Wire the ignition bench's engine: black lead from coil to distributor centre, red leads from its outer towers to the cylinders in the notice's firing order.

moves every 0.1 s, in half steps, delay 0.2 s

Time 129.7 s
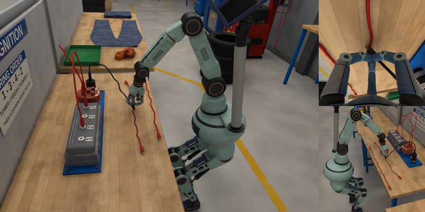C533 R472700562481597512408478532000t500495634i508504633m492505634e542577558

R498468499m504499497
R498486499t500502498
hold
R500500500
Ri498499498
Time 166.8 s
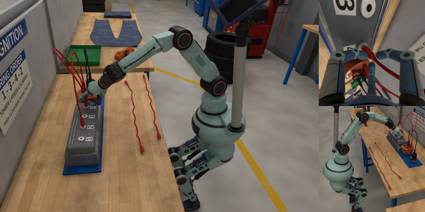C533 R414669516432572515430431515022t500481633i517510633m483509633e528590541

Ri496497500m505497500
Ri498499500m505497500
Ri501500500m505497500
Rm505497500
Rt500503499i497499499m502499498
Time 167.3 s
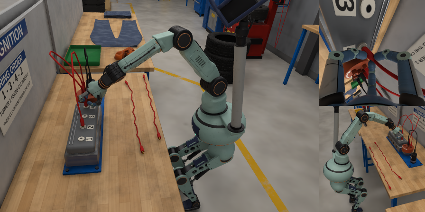C533 R414669516432572515430431515016t500479633i513507633m490506633e528590541

Rt500506497i492496496m505497495
Rt500509496i488494493m509495492
Rt500507497i491495495m508495494
Ri491495494m509495493
Rt500507497i490494493m510494492
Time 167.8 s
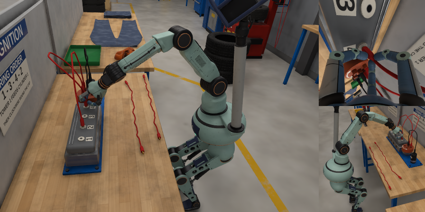C533 R414669516432572515430431515013t500481632i512507633m491505633e528590541

Rt500508496i489493492m511494491
Ri488493492m512493491
hold
R496504502t500511494i485491488m516491487
R496508505t500511494i484490486m517491485
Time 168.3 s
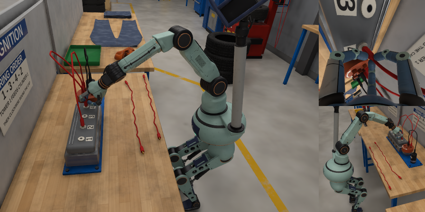C533 R414668516433572515429431515012t500482631i511507633m491505633e528590541

R496512505
R497518503
R499524502
R499528502t500503501
R500534500
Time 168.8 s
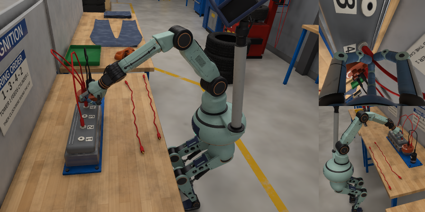C533 R414669517432572515430430515005t500491625i511506632m491504633e528590541

R500538500
R497542500
R500540500
R500542500i483488487m518488486
Rt500499503
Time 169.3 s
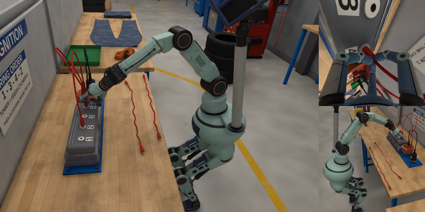C533 R414671517431571515431430516005t500494624i512509632m491507633e527591541

hold
hold
R500538500
hold
hold
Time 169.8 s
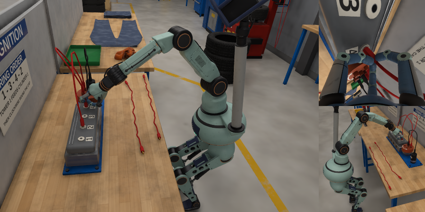C533 R414671517431571515431429516006t500496624i512510632m490508633e527591541

R500530500t500497504i483487488m517487487
R500522500t500492506i491492493m509492492
R498514499t500485508i502498498m496499498
R501506498t500482509i508501500m490503500
R507496498t500484508i509502500m489504500
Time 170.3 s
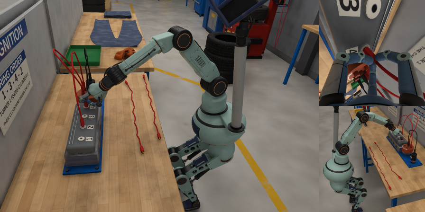C533 R414671517432571515430430516007t500493625i512510633m490508633e527591541

R515484497t500492503i507503501
R538478492t500498500i503501500m497502500
R554476485t500501499i500501500
R561468470i499500500
R558466452500502500500t500501500
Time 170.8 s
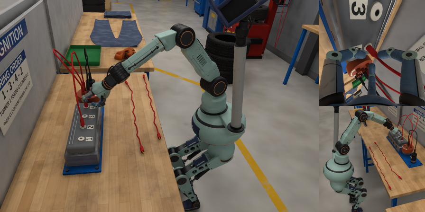C533 R420668516432572515430431515031t500476633i521511632m480512633e530588542

R545478428
R530492408500502497500
R522498399501504498500
R520500395
R518502398500502500500
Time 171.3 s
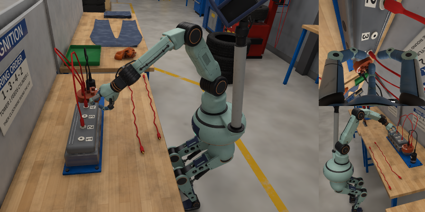C533 R432662497433572516430431517030t500477633i520512632m480512633e537584538

R513504404
R488514430
R464526459
R448526490
R445522506499500502500
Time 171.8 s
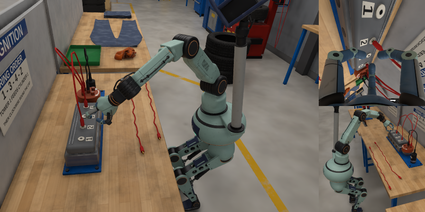C533 R433664474433572518430431518030t500477633i520512632m480512633e533594523

R454514511
R463508510
R476502506
hold
R500500500500500500500
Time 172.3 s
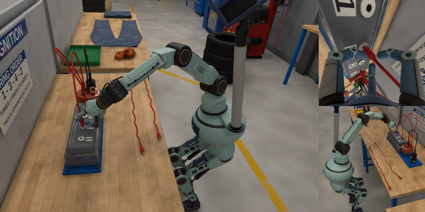C533 R421668475433572517430431518030t500477633i520512632m480512633e526603520

hold
Rt500505500i496497500m504497500
R499500502
R497500503i496497500m504497500
Rt500499500i496498500m505498500
R497500500t500498500i496498500m505498500
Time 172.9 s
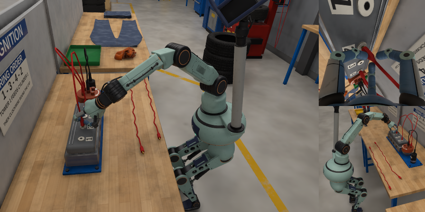C533 R420668475433572517430431518022t500481633i517509632m483510633e525604520

Ri496498500m505498500
Ri496498500m504497500
Ri496498500m504497500
Ri496498500m500500499
Rt500503499i497498498m503498497
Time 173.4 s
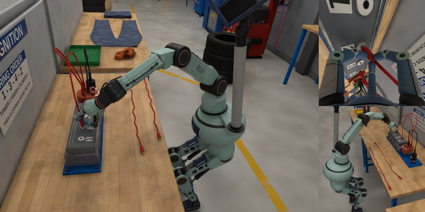C533 R420668475433572517430431518015t500480633i511506633m489507633e525604520

Rt500507497i493496494m508496494
Rt500507497i493496494m509495494
Rt500504499i496498497m506497497
Rt500503499
hold
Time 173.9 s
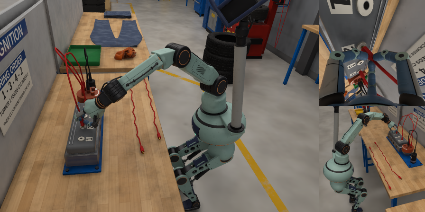C533 R420668475433572517430431518012t500482631i510506633m489506633e525604520

hold
hold
R502504501
R503510500
R504514498
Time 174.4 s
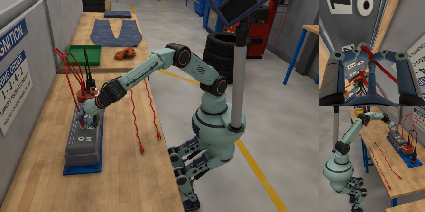C533 R420668475433572517430431518012t500482631i510506633m489506633e525604520

R501520498t500503499i494496496m506496496
R500524500m507495495
R500528500t500503499i492495495m508494495
R500530500i491494494m509493494
R500532500i490493493m510493493
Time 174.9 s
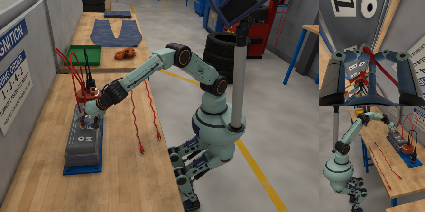C533 R421670475432572517431430519013t500485630i512508633m488508633e525604520

R500536500t500502500i489491493m511492493
R500540500i488490492m512491492
Rt500502499m513490491
Rt500502499i486489491m514490491
R497526500t500503499i486489490m514489490
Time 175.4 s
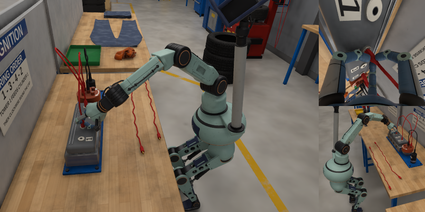C533 R421673475432571517431430519014t500487629i513510633m488510633e525604519

Ri485489490m515489490
Rt500504499i484488489m516488489
Rt500504498i484488488m516488488
Rt500505498i483487488m517487488
Ri482487487m517487487
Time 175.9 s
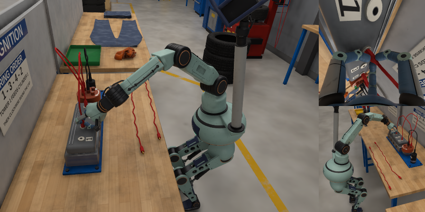C533 R421673475432571517431430519014t500488629i513510633m488510633e525605519

Rt500506497i482487486m518487486
hold
hold
R497518500t500504498i487491492m513491492
R500508500t500501500i496497499m503497499
R501500498t500498500i501501500m499501500
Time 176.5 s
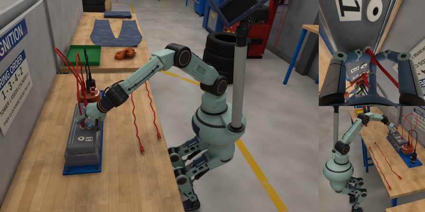C533 R421673475432571517431430519014t500488629i513510633m488510633e525605519

R510492498t500495501i503502500m497502500
R533484491t500492501i507504499m493504499
R557476485498502499500t500493502i506502499m493502499
R575468485496506492500t500495502i504500499m495501499
R584466490493512484500t500497502m498499500
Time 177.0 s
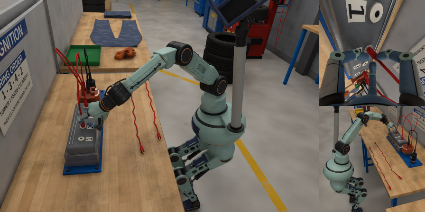C533 R426670474433572517430431518024t500482630i517512633m483512633e527602520

R591476500483522467500m500499500
R596492510476530451500t500499501
R598500514469534443500t500499501
R597504516466534441500
R591508516463530441500
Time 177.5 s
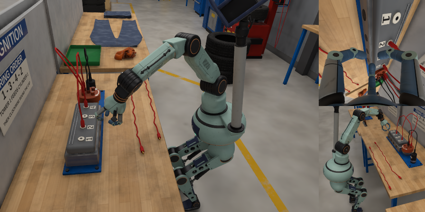C533 R451665473458590515420456541029t500478632i520512632m480512633e535592524

R585512519459530443500
R577518520456530447500
R569522521454534452500
R555530522456540456500
R545542522458546460500
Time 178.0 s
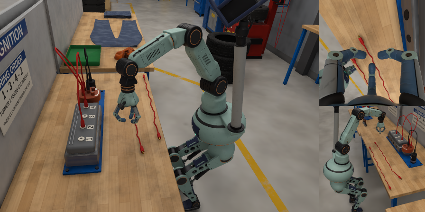C533 R476669477507598483429517568030t500477633i520512632m480512633e537585536

R536556517462550468500
R528568513469550474500
R520574504482536485500
R514576493491520492500
R509568486
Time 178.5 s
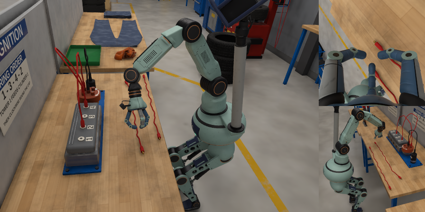C533 R488683480519581445472558576030t500477633i520512632m480512633e538582546

R505556488
R504532493502500501500
hold
hold
hold
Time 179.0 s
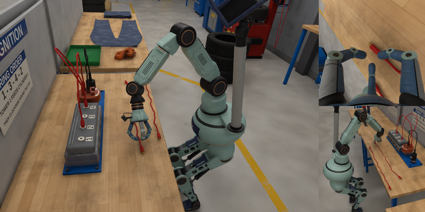C533 R490697477517580442478560577030t500477633i520512632m480512633e532587542

R501514490500502500500
R503528481500504500500
R505534478500506500500
R505536481
R503530487500502500500
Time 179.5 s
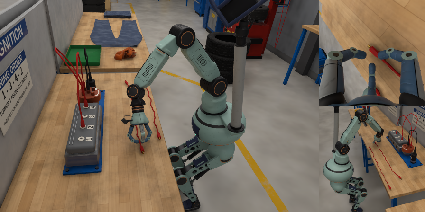C533 R490701475516580442479560577030t500477633i520512632m480512633e530588541

R501524493
hold
R500504500
hold
hold
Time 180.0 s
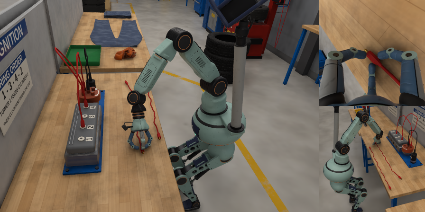C533 R490707472515580442480560577030t500477633i520512632m480512633e527592538

R500512500t500505500i496497500m504497500
R501520498
R501516498t500505500m504498500
Rt500499500i496499501m505499500
Ri495499500m502501500
Rm500502500
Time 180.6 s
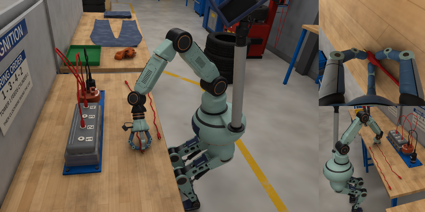C533 R490708472515580441480560577022t500480633i517508632m483508632e527592537

Rt500501500i498502500m502502500
Rt500503499i497501498m505501498
Rt500504499i496501498m506500498
hold
hold
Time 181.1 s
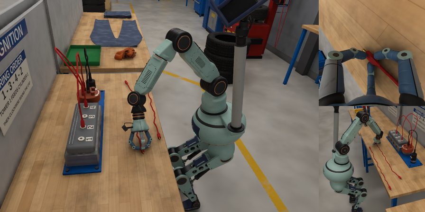C533 R490709472515580442480560577020t500478632i515505632m484506632e527592537

hold
R503498497
R501484496
R500472497i495499498m505499498
R500464500i494499497m506498497
R499460502t500501499i494498496m507498496
R500460500t500502499i493498496
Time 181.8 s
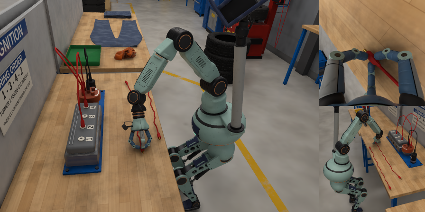C533 R490705472515580442480560577018t500482631i515506632m485507632e528591538

R500476500m508498496
Ri492498496
hold
hold
R492480504502488504500i491497494m509497494
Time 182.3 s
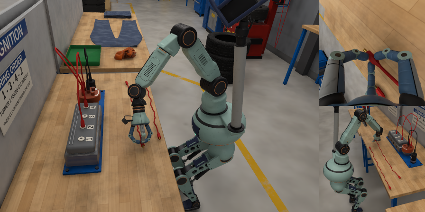C533 R490698472515580442480560577017t500483630i515506632m485506632e532587540

R482458506504476511500t500502499i489496493m511496493
R471434510510464519500t500503499
R464418512519456524500m511497493
R457408514525456529500
R454406514530460533500t500501500i488497492m512497493
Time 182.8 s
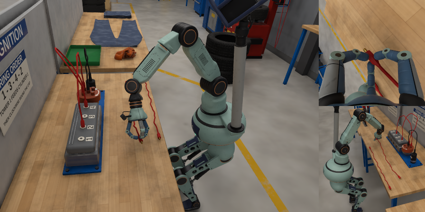C533 R487690474518583447463555575016t500484630i514506632m485506632e534585541

R450414516536466538500
R441422518541472545500m512498492
R429438519543478549500t500500501
R421456520543480552500
R413476523541480550500m513498492
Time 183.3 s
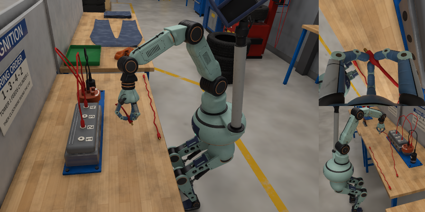C533 R473666479501598480427514566015t500485629i514506632m485506632e540582540

R406488525539480551500
R403502526536478548500i487497492
R403510526534474544500
R406516525530472538500m513499492
R414518525526476532500
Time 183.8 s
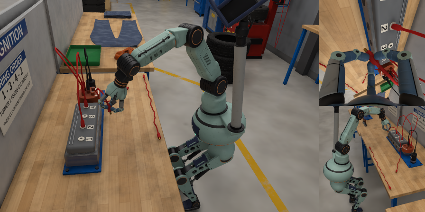C533 R447659487457590512423457546015t500485629i514506632m485506632e538585534

R424522522518482523500i487497491
R435526519510488513500
R447526516
R460524511t500499501m514499491
R475514505
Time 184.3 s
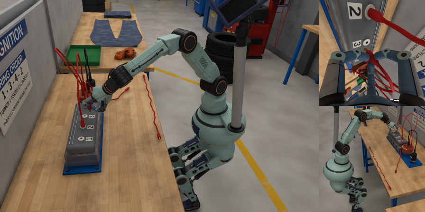C533 R424662494434573518430431521015t500485630i514506632m485506632e531591532

R490506502
Rt500500501m514500492
hold
hold
hold
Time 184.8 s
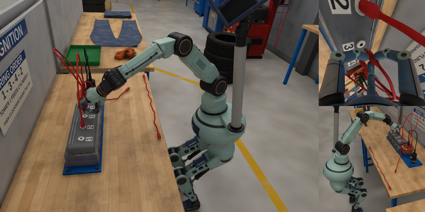C533 R418665496433572518431431520016t500484630i514506632m485506632e527595531

hold
hold
R501514498t500500501
R503526497
R501522496
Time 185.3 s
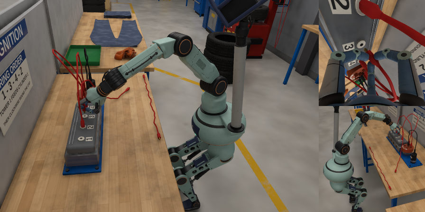C533 R418666496433572518431431520016t500484631i514506632m485506632e527595531

R500508497502500501500i487498491
hold
R502500501
hold
R500500500
